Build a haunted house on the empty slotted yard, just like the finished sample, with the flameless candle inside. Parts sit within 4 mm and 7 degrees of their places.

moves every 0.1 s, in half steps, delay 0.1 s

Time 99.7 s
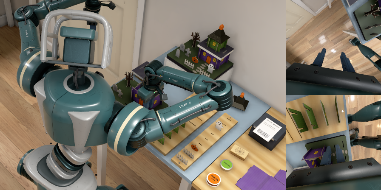C545 R538808536499600501431500428016e591732485 L471781628500600500499500400048e404750604

R588512437e520528384
R588512435
R588512435
R588512435
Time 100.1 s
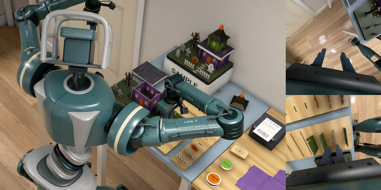C545 R558810522499600500431500428016e595739458 L471781628500600500499500400048e404750604

R588512437
R587514439
R579516444
R558522458
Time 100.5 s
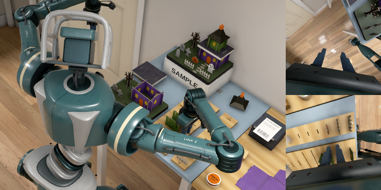C545 R577813508499600501431500428016e592749435 L471781628500600500499500400048e404750604

R538526473
R519516488
R507504498
hold
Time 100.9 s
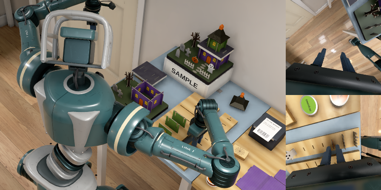C545 R586817502499600500431500428016e589754427 L471781628500600500499500400048e404750604

hold
hold
hold
R500518500501500498500
R499534502503500497500
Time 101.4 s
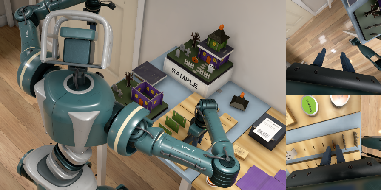C545 R586817502500600500431500428016e589754427 L471781628500600500499500400048e404750604

R500536500
R500528500
R500514500
R500504500
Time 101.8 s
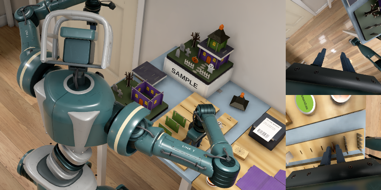C545 R586824502501600501431502428016e589755428 L471781628500600500499500400048e404750604

hold
R500500500500500500484
hold
hold
hold
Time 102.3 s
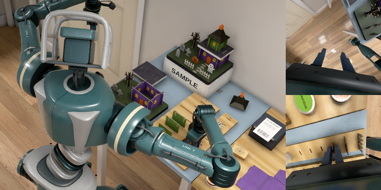C545 R586825502501600501431502428006e589755428 L471781628500600500499500400048e404750604

R500498500
R500484500
R497466501
R482448513
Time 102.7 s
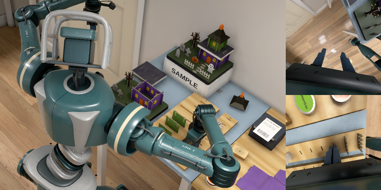C545 R586823502501600501431502428002e589754427 L472781628500600500499500400048e404750604

R465440530
R441458549
R423484563
R415500569e528460609
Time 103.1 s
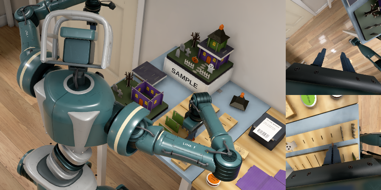C545 R579812508502600501431502428002e592751434 L471781628500600500499500400048e404750604

R414504570e521460617
R414504570501500503500e510466621
R414506570e501476622
R413504572e489480626
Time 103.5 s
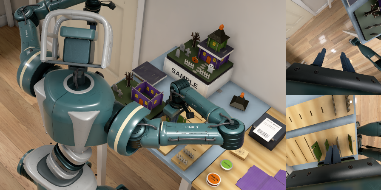C545 R560813523501600501431501428002e596742459 L471781628500600500499500400048e404750604

R413504572e478484626
R414504570499500502500e467488624
R414506570
R414506570
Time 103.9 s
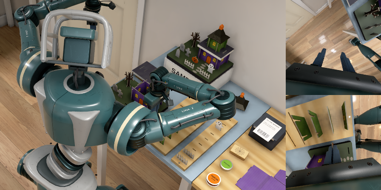C545 R541814538501600500431500428002e592738487 L471781628500600500499500400048e404750604

R414506570
R419508568
R428510561
R447516544e457506552
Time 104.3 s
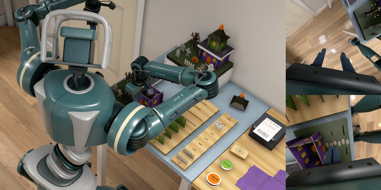C545 R522815553500600500431500428002e580740510 L471781628500600500499500400048e404750604

R469522527
R487516512
hold
hold
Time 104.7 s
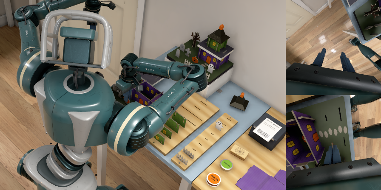C545 R514819560500600500431500428002e572741518 L471781628500600500499500400048e404750604

hold
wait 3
R501500503
hold
R500500500
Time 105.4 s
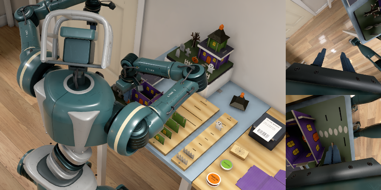C545 R514819560500600500431500428002e572741518 L471781628500600500499500400048e404750604

hold
hold
R500502500499500502500
R500504500
R500510500
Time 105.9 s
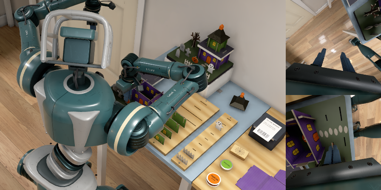C545 R514819560499600500431500428002e573742518 L471781628500600500499500400048e404750604

R500514500
R500520500
R500522500
R500514500
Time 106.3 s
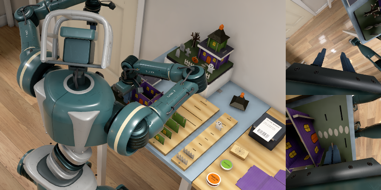C545 R514823560499600500431499428002e573743518 L471781628500600500499500400048e404750604

R500504500
hold
hold
R500504500500500500514
hold
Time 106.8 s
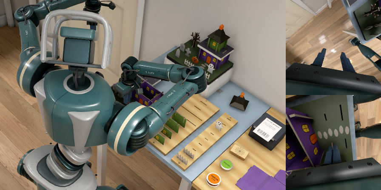C545 R514824560499600500431499428004e573744519 L471781628500600500499500400048e404750604

hold
hold
R500486500
R500464500
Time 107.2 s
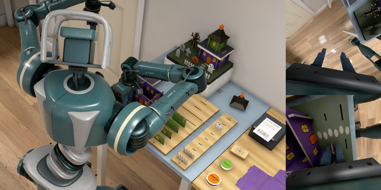C545 R514824560499600500431499428016e572745519 L471781628500600500499500400048e404750604

R506442496
R515426489
R537430475
R562454459
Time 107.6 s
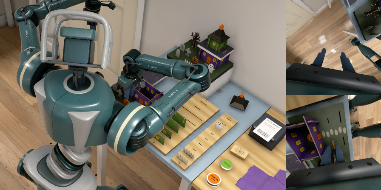C545 R516810558499600500431500428016e574739515 L471781628500600500499500400048e404750604

R581478449
R586496447e554496411
R590504448
R592504453
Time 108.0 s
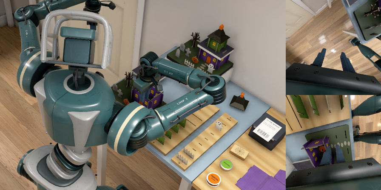C545 R534806548499600500431500428016e586736498 L472781628500600500499500400048e404750604

R596504461
R598506466
R598506472
R602504478e513512432
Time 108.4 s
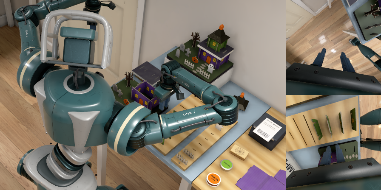C545 R555807540499600500431499428016e594739478 L471781628500600500499500400048e404750604

R602504485e507506441
R603504487
R600504488
R602504489
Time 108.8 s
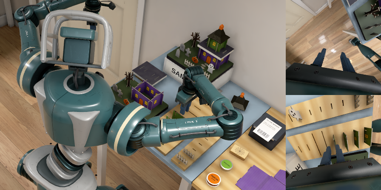C545 R577808536499600500431499428016e596742465 L471781628500600500499500400048e404750604

R602506489
R604504490
R600506490
R593508490
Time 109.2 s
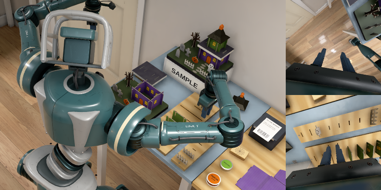C545 R600809534499600500431499428016e597745460 L471781628500600500499500400048e404750604

R576514492e500502504
R553520494
R529518498
R511510500
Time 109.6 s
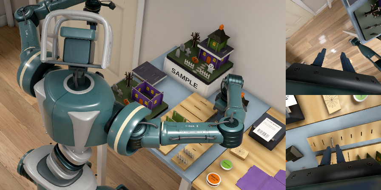C545 R615813532499600500431499428016e597746460 L471781628500600500499500400048e404750604

hold
hold
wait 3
R498500499
hold
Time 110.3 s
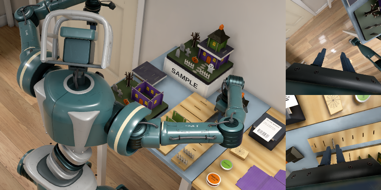C545 R615813532499600500431500428016e597747460 L471781628500600500499500400048e404750604

hold
hold
R502512501
R502524501
R502530501
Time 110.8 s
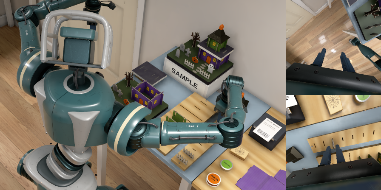C545 R615814532500600500431500428016e597747460 L471781628500600500499500400048e404750604

R499530502
R500526500
R500518500
hold
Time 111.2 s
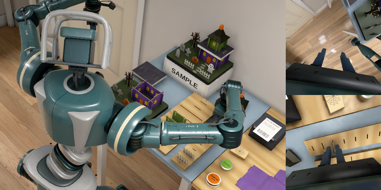C545 R615821533500600500431499428016e597749461 L471781628500600500499500400048e404750604

hold
R500500500500500500484
R500500500
hold
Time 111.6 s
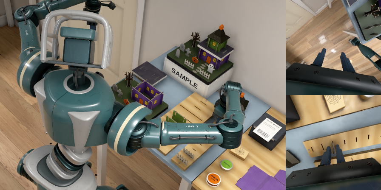C545 R615822533499600500431499428013e597750462 L471781628500600500499500400048e404750604

hold
hold
hold
R500498500
R500484500
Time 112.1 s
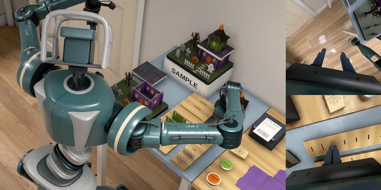C545 R615822533499600500431499428002e597750462 L471781628500600500499500400048e404750604

R500466500
R496442500
R487426501
R457428505
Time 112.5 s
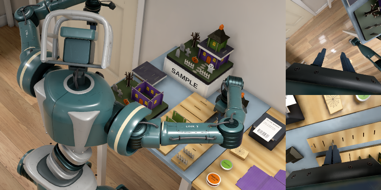C545 R615812533500600500431500428002e597748460 L472781628500600500499500400048e404750604

R426446511e496474494
R405468514e497476503
R396486515
R394496516
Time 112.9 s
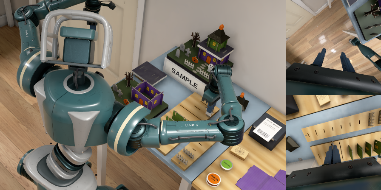C545 R598802535500600500431500428002e596742459 L471781628500600500499500400048e404750604

R394500516
R394500516
R394498516e495484543
R394498516e492480550
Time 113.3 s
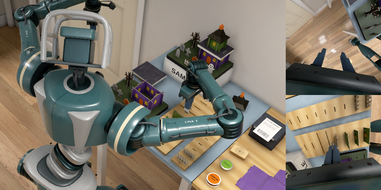C545 R574802538500600500431500428002e596740465 L471781628500600500499500400048e404750604

R394498516e490480556
R394498516e485478563
R394498516
R396504515
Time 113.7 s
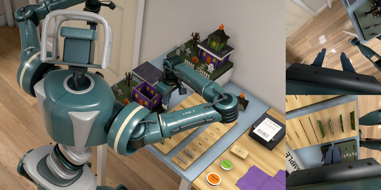C545 R551801541500600500431500428002e593736478 L471781628500600500499500400048e404750604

R401518514
R423544512
R450564507
R475562504
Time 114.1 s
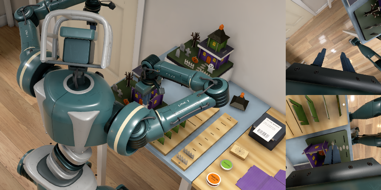C545 R532808544500600499431499428002e588735494 L471781628500600500499500400048e404750604

R493548502
R500526500
hold
hold
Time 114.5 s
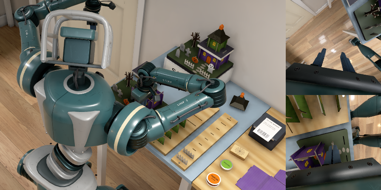C545 R530816544499600500431499428002e587740499 L472781628500600500499500400048e404750604

hold
R502502501
R502504501
R502508501e500496500
R500512500
R500518500
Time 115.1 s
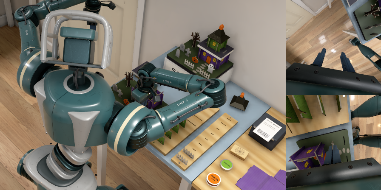C545 R530817544499600500431499428002e587740499 L471781628500600500499500400048e404750604

R500522500
R500514500
hold
hold
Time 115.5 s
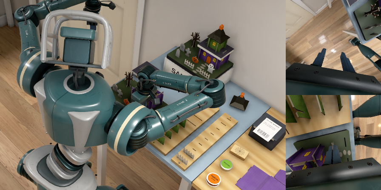C545 R530820544499600500431499428002e587741500 L471781628500600500499500400048e404750604

R500504500500500500514
hold
hold
hold
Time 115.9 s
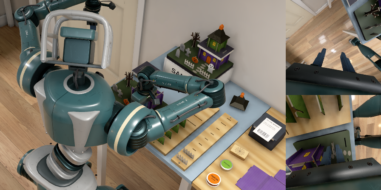C545 R530821544499600500431499428016e587742500 L471781628500600500499500400048e404750604

R500486500
R500464500
R504442495
R511424487
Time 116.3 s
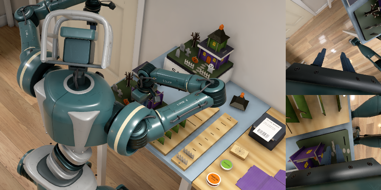C545 R531816544499600500431500428016e587740499 L471781628500600500499500400048e404750604

R529432468
R549464443
R563492428e532504397
R569510423e529514387
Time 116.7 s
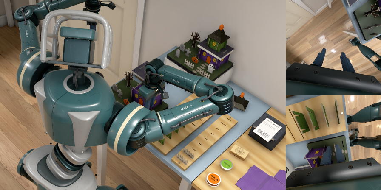C545 R538804535499600500431500428016e591735486 L471781628500600500499500400048e404750604

R567518423
R567520423
R568520421
R567520423
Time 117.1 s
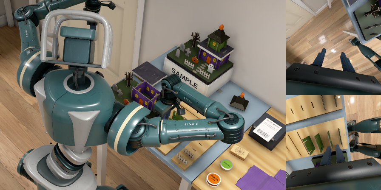C545 R554808518499600500431500428016e596740460 L471781628500600500499500400048e404750604

R565520422
R562520419
R551520414
R534520414
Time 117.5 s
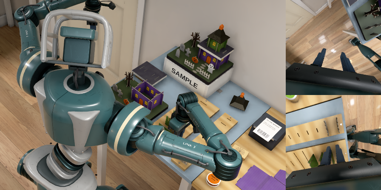C545 R567812501499600500431500428016e591751432 L471781628500600500499500400048e404750604

R520522429
R509528452e458534448
R503524475e479520477
R501512492
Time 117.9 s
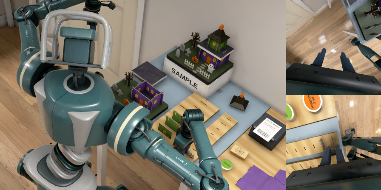C545 R571818487499600500431500428016e579761413 L471781628500600500499500400048e404750604

hold
hold
hold
R502516501
R502530501
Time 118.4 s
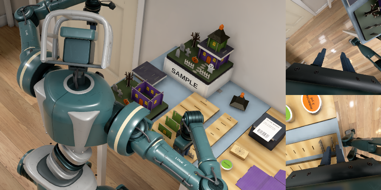C545 R571818487500600500431500428016e578761412 L471781628500600500499500400048e404750604

R502532501
R500524500
R500512500
R500504500
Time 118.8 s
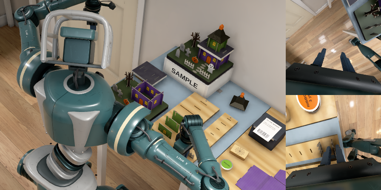C545 R572824487499600500431499428016e579761413 L471781628500600500499500400048e404750604

hold
R500500500500500500484
hold
hold
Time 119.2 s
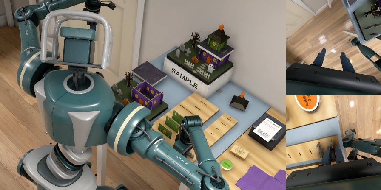C545 R572825487500600500431500428010e579761413 L471781628500600500499500400048e404750604

hold
R500498500
R500484500
R499468502
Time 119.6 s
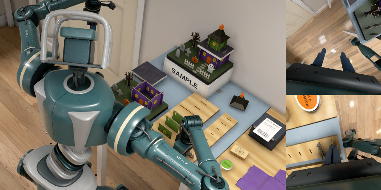C545 R572824487499600500431500428002e579761413 L471781628500600500499500400048e404750604

R497446507
R492432521
R482444549
R471468577
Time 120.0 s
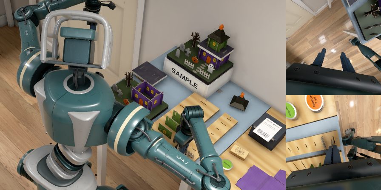C545 R570812491500600500431500428002e580760415 L471781628500600500499500400048e404750604

R459488592
R446502589e551440628
R434508580
R429508576
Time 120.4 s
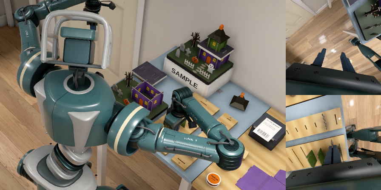C545 R560810509500600499431499428002e593748439 L471781628500600500499500400048e404750604

R422510571
R419508568
R416508565
R416510565e473484629
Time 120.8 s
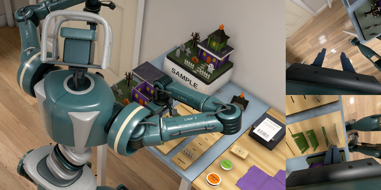C545 R543812524500600499431499428002e596740469 L472781628500600500499500400048e404750604

R418510565e463488623
R416508565e455496615
R416508565e448502606
R417510563e440504599
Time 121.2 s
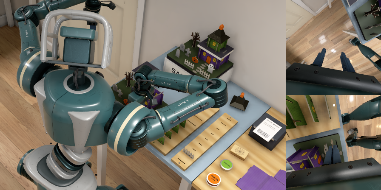C545 R525814538500600499431499428002e588738497 L471781628500600500499500400048e404750604

R423512559
R431514553
R451518539
R472522524
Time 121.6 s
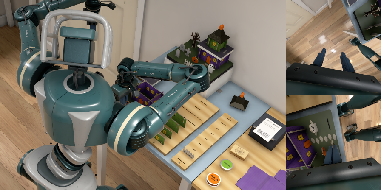C545 R508817550500600499431499428002e574740516 L471781628500600500499500400048e404750604

R488516510502500501500
hold
hold
R502500501
hold
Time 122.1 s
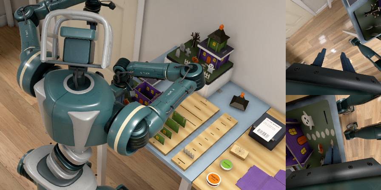C545 R506819552499600500431500428002e571742520 L471781628500600500499500400048e404750604

R502502501
R504506500
R504510500
R502514501
R500518500
